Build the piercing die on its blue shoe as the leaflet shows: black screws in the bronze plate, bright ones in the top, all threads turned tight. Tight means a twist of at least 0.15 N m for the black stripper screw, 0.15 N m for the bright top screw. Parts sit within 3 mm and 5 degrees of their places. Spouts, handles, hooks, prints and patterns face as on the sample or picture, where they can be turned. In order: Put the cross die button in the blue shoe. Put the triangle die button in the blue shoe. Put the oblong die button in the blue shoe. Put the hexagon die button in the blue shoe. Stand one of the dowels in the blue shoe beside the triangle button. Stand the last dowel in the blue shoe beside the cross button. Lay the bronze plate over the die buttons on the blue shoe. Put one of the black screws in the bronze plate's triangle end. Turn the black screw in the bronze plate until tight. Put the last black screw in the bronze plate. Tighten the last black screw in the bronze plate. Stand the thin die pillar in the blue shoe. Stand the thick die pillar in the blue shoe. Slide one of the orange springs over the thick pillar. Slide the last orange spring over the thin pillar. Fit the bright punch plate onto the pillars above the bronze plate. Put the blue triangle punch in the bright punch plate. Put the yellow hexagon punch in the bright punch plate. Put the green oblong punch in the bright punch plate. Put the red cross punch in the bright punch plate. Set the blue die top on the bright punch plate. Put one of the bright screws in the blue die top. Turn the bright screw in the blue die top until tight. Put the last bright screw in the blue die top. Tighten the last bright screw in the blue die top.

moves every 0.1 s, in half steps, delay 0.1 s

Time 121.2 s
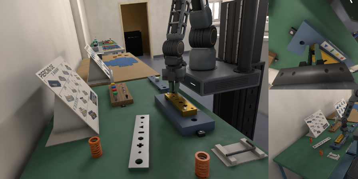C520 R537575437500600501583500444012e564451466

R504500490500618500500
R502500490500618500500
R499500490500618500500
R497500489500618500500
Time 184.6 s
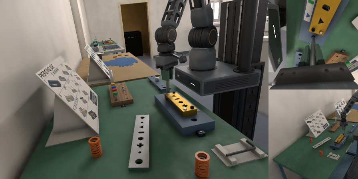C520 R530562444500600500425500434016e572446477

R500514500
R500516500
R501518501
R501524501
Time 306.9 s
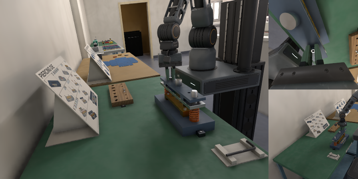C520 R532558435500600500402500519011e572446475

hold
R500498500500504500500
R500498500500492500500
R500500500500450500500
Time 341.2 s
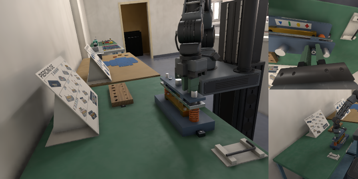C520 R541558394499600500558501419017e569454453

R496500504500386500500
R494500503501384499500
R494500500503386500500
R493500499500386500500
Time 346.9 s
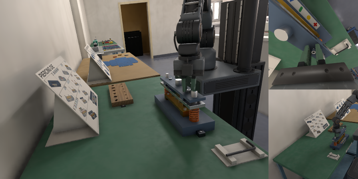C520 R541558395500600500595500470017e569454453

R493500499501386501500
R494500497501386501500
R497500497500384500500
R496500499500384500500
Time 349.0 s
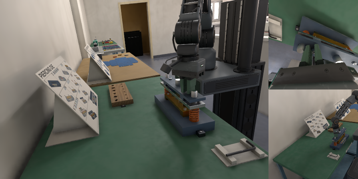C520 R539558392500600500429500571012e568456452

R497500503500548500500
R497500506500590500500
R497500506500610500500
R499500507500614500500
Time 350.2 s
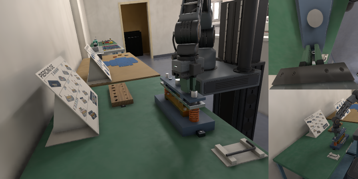C520 R540558394500600500596500529012e569455453

R506500500500614500500
R504500499500614500500
R504500499500616500500
R504500496500616500500
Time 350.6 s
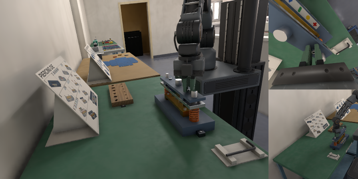C520 R541558394500600500579500438012e569455453

R501500496500616500500
R501500496500616500500
R500500494500614500500
R500500494500606500510
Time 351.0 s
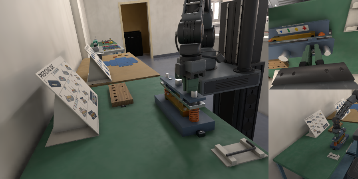C520 R542558393500600500515500401012e569455453

R500500497500566500505
R500500500500524500500
hold
hold
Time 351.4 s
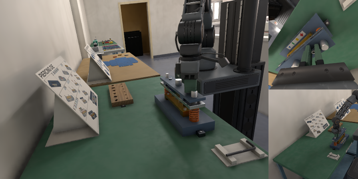C520 R541558392500600500464500407015e569455452

hold
R500500500500492500500
R500500503500452500500
R501500504500410500500
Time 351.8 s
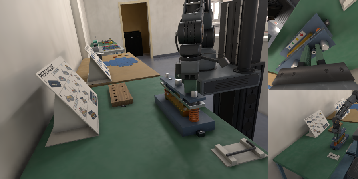C520 R541558393500600500466500406017e569455452

R500498506500390500500
R497498506500386500500
R497500506500384500500
R497500506500386500500
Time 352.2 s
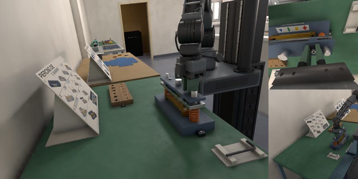C520 R541558394500600500549500413017e569455453

R496500504500384500500
R494500503500386500500
R493500501500386500500
R494500500500384500500
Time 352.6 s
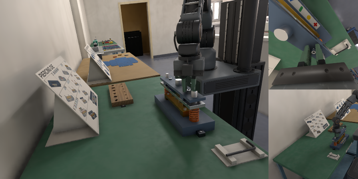C520 R541558394500600500595500470017e569455453

R494500500501384501500
R494500497501384501500
R494500497500386500500
R496500496500386500500
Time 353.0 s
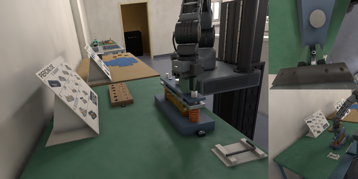C520 R539558394499600501579500562017e568455453

R499500496500386500500
R499500496500386500500
R499500496500384500500
R500500494500386500500
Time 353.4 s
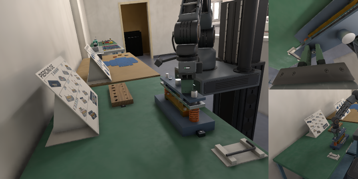C520 R539558393499600500516500599017e568455452

R503500494500386500500
R503500494500392500500
R500500497500432500500
R500500500
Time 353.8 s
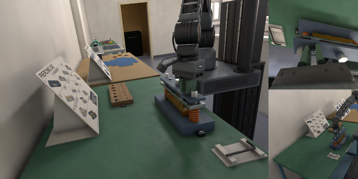C520 R539558392500600500437500578017e568456452

hold
R500498500
R500498500500500500483
hold
hold
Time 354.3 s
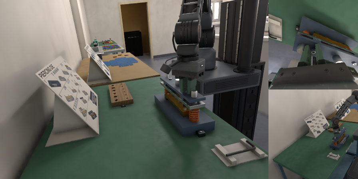C520 R539558392500600500429500571017e568456452

hold
hold
hold
R499500501500508500500
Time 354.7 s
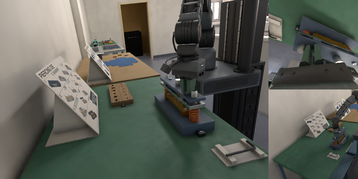C520 R539558392500600500429500571011e568456452

R497500503500548500500
R499500504500590500500
R497500506500610500500
R499500507500614500500
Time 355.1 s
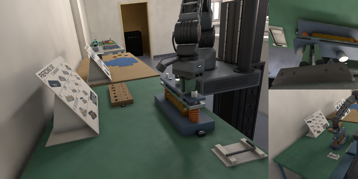C520 R539558392500600500458500591011e568456452

R500500506500614500500
R501500507500614500500
R503500506500616500500
R503500506500616500500
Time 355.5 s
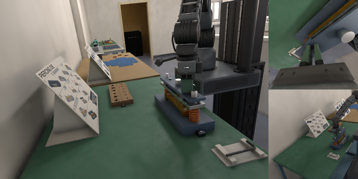C520 R539558394500600500540500592011e568455453

R504500504500614500500
R506500503500614500500
R506500503500616500500
R506500500500616500500
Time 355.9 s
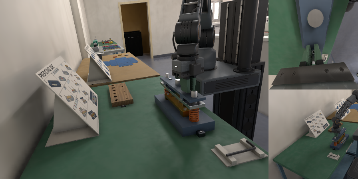C520 R540558394500600500595500530011e569455453

R506500500500616500500
R504500499500614500500
R506500497500614500500
R504500496500614500500
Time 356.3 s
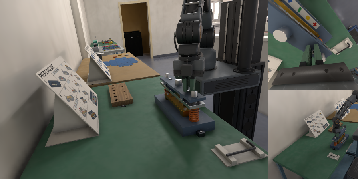C520 R541558394500600501584500446011e569455453

R501500496500616500500
R501500496500614500500
R500500494500614500500
R500500494500606500510
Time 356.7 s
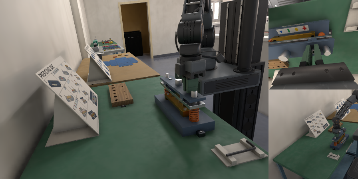C520 R542558393500600500515500401011e569455453

R500500497500568500507
hold
hold
hold
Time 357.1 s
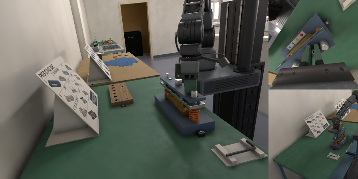C520 R541558392500600500464500407011e569455452

hold
R500500500500492500500
R500500503500452500500
R500500506500410500500
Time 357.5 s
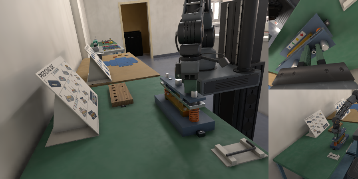C520 R542558393500600500471500404018e569455452

R499500507500390500500
R497500506500386500500
R497500506500386500500
R497500506500386500500
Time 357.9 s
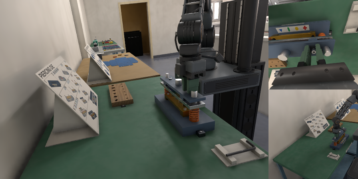C520 R541558394500600500540500408018e569455453

R496500504500384500500
R494500503500384500500
R494500500500386500500
R494500500500384500500
